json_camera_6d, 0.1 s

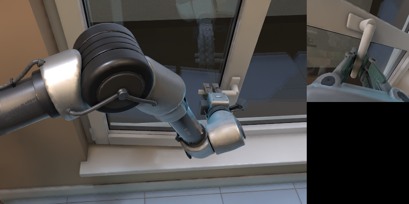R 187 -37 920, 1 -48 88, -2 88 48, 16. Camera 1434, 0 -66 -75
{"arm": {"position": [0.187, -0.037, 0.920], "rotation": [1.000, 0.025, -0.003, -0.020, 0.875, 0.484], "gripper": 0.016}}

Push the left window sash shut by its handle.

{"arm": {"position": [0.189, -0.058, 0.940], "rotation": [0.999, -0.008, 0.039, -0.012, 0.876, 0.483], "gripper": 0.000}}
